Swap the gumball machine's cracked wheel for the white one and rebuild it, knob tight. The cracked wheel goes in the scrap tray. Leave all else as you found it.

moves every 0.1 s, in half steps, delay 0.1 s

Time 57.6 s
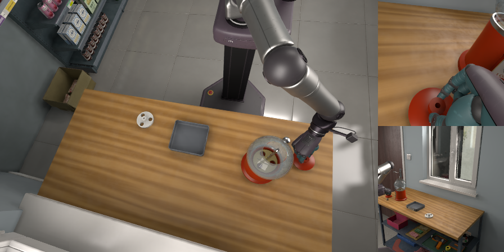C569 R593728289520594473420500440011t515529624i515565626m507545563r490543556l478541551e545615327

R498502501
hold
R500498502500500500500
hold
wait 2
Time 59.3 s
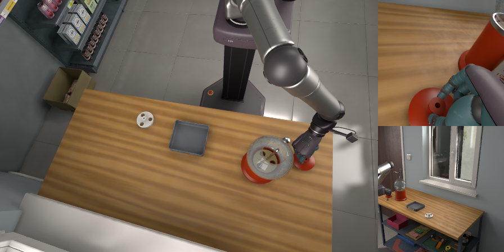C569 R593728289520594473420500440015t515526624i515567625m507545563r490543556l478541551e545615327

Rt500493500i500510500m500500506r500498506l500498505
Rt500499500i500501500m500500506
Ri500498500m500499505l500500502
R499496504i500497500r500500502l501500502
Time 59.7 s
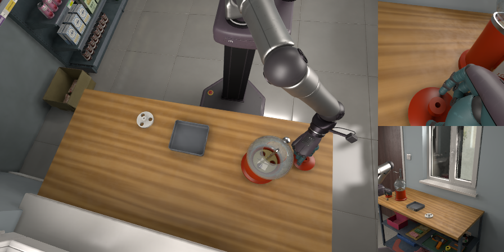C569 R593728289520594473420500440029t515517624i515578626m507544570r490540562l478539556e545616327

R497480503m500500502r500500502
R498458501t500499500i500501500r500500502l501500502
R496426501500502500500t500487500i500513500r500500502l500500502
R493400502500504500500t500476500i500524500
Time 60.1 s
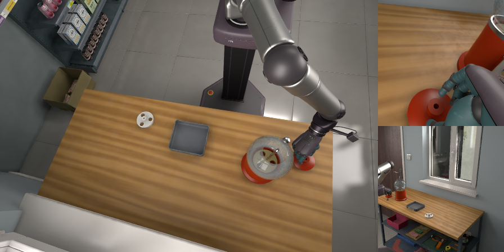C569 R593725289520594473420500440027t515518624i515576626m507544574r490541564l479539558e544613327

R487382501500508500500
R482376500500512500500
R482374500500512500500e464420522
R480374499500512500500
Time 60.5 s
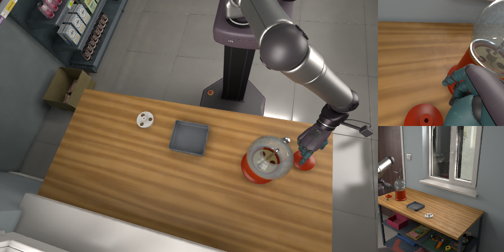C569 R591706288519594472418500443062t515495625i515600626m507544574r490541566l478539559e539598329

R480374499502512500500
R480374499500514500500
R477374501500514500500
R473376500500514500500
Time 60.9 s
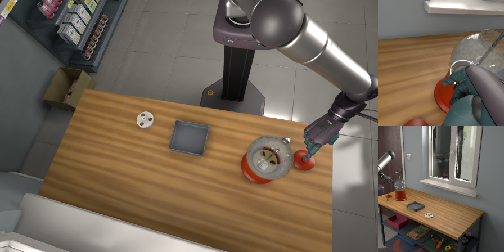C569 R588682288517594471413500450063t515494624i515600626m507544574r490541566l478539559e532583335

R457384498500514500500
R437394495500514500500e448442545
R415414494500514500500
R397434491500514500500
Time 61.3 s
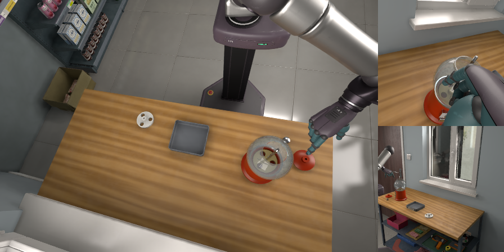C569 R580661287514594470409500458063t515494624i515600626m507544574r490541566l478539559e525570343

R385450490500514500500
R381456489500514500500
R387474491500512500500
R401496492500510500500
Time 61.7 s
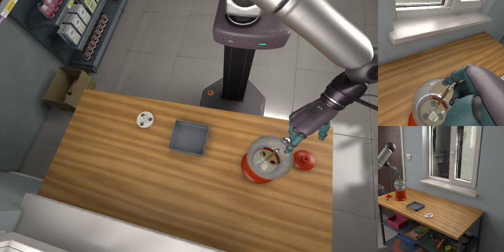C569 R560650285511594469406500467063t515494624i515600626m507544574r490541566l478539559e512562353

R429522495
R461540499500504500500
R485538501
R497522503
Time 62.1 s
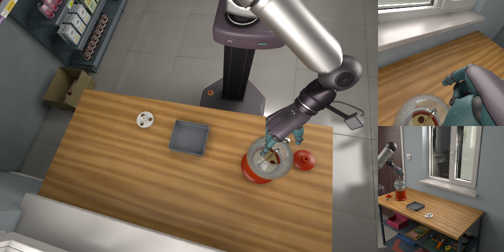C569 R546653283510594468404501471063t515494624i515600626m507544574r490541566l478539559e506561356

hold
R499500504
hold
hold
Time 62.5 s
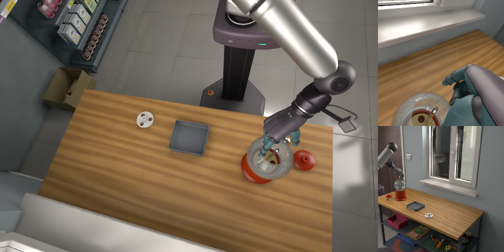C569 R546656283510594468404500471063t515494624i515600626m507544574r490541566l478539559e506562355

R498510501e497512489
R500526502
R499540504
R499546504
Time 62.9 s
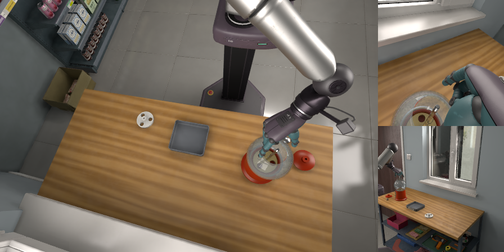C569 R546659283510594468404500472063t515494624i515600626m507544574r490541566l478539559e506564353

R499546504
R499540504
R499528504
hold
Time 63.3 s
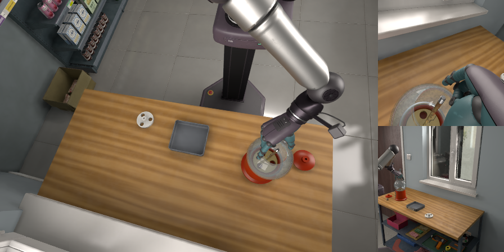C569 R546667283510594468404500472063t515494624i515600626m507544574r490541566l478539559e506568349

hold
Rt500501500
Rt500512500i500489500
R498500501
Rt500510499i500491499
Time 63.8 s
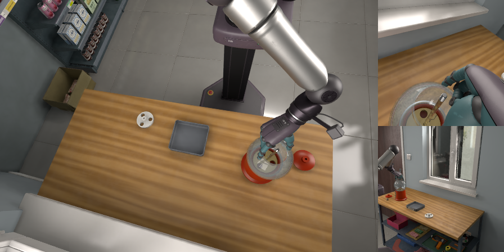C569 R546668283510594468404500471053t515500625i515593626m507544574r490541566l478539559e507569348

Rt500504501i500497501
Rt501515501i501485501m500500497r500500498l501501498
Rt501526500i502473500r500500497
Rt501529499i502471499m500500497r500500497l501500497
Rt501530498i502470498m500500497r500500497l500500498
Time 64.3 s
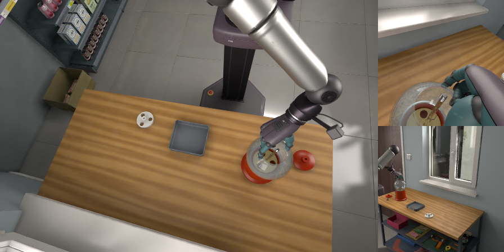C569 R546668283510594468404500472050t515502625i515591626m507544572r490541564l479540558e507569348

Rm500500497r500500497l500500498
Rm500500497r500500497l500500498
Rm500500497r500500497l501501498
hold
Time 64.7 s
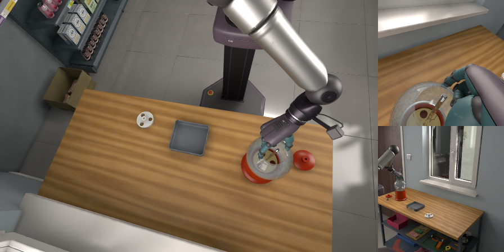C569 R546668283510594468404500472050t515503625i515591626m507544568r490540560l479540555e507569348

R500490502m500500497r500501497l500501498
R500478502
R498460501
R497442503m500501498r499501499l500501499
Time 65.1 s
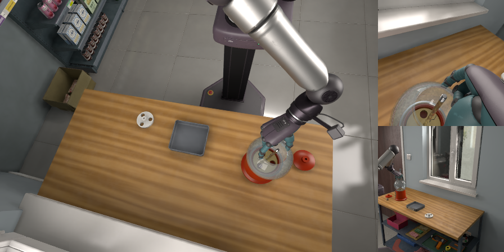C569 R546667283510594468404501472050t514503625i515591626m507544564r490541557l479541552e507568349

R499422504
R499404504e494462542
R500394502
R498390501
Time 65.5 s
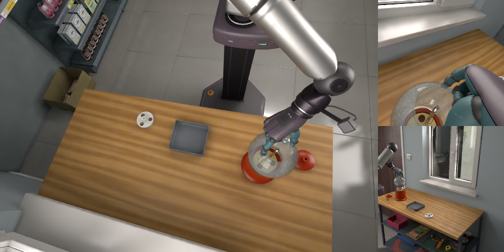C569 R546654283510594468404500472050t514503625i515591626m507545563r490542556l478542552e506562355

R500390502t503530498r500501499l500500499
R500390502
R506390493
R515388479
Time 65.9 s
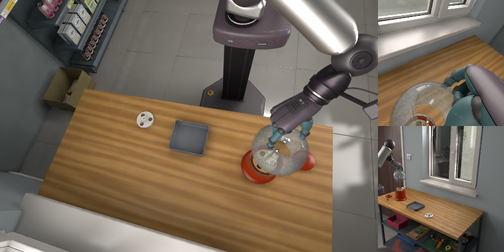C569 R546635283510594468404500472050t515503625i515591626m507545563r490543556l478542551e506554365

R528408464500496500500
R535442451500488502500
R543480441500480502500
R550510430500476500500
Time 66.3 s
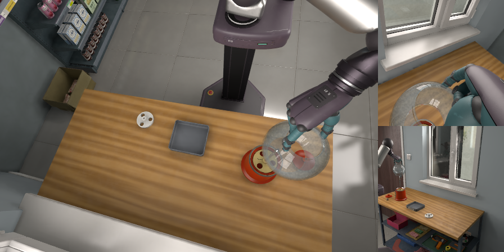C569 R551618277511594469405500469050t515503625i515591626m507545563r490543556l478542551e509553365

R551540426498476500500
R550568430498476500500
R544592439498476500500
R538606447498476500500
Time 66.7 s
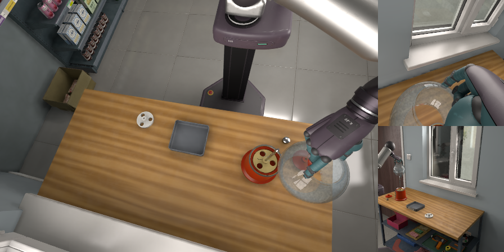C569 R561624263515595471411500455050t515503625i515591626m507545563r490543556l478542551e513561353

R529612456498476500500e503566445
R526614463498476500500
R523616466498478500500
R522616468498478500500t503530498
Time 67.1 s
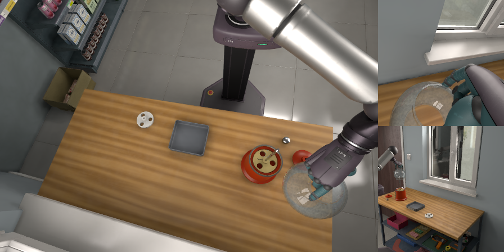C569 R567645254519595474419500442050t515503625i515591626m507545563r490543556l478542551e515573343

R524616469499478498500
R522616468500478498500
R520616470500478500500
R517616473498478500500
